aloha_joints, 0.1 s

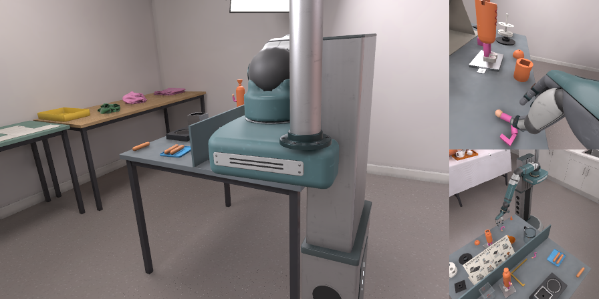R joints 85 75 74 -13 40, 156 -698 56, 40 -19 -90, -43 -90 0, 15, tips 15 26 124, 15 68 126, 6 43 75. Torso joints 785. Base. Camera -205 718 536, 47 -83 -31, -88 -47 -7
[1.482, 1.309, 1.290, -0.229, 0.694, 0.15, 0.015, 0.026, 0.124, 0.015, 0.068, 0.126, 0.006, 0.043, 0.075, 0.785, 0.000, 0.000, 0.000]

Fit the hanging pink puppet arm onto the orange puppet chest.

[1.477, 1.358, 1.243, -0.230, 0.691, 0.15, 0.015, 0.026, 0.125, 0.015, 0.068, 0.126, 0.006, 0.043, 0.074, 0.785, 0.000, 0.000, 0.000]
